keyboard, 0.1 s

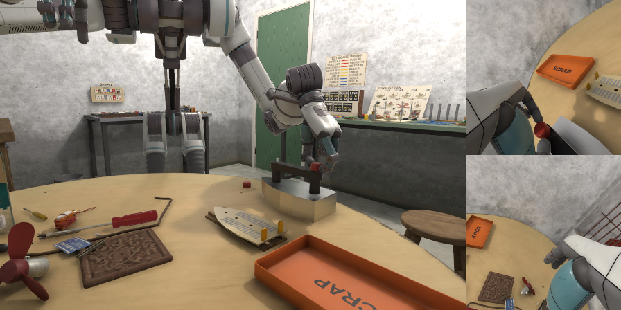R -309 -132 563, 0 100 0, 25 0 -97, 119, tips 21 -14 152, 30 130 154, 6 130 155. L 212 176 653, 2 100 1, -30 -1 95, 19, tips 24 -30 133, 26 -84 135, 9 -55 81. Base. Camera 291, 0 21 98, 100 0 0

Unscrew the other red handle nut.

L> s1 e11 thumb 0 -2 0 middle 0 0 2
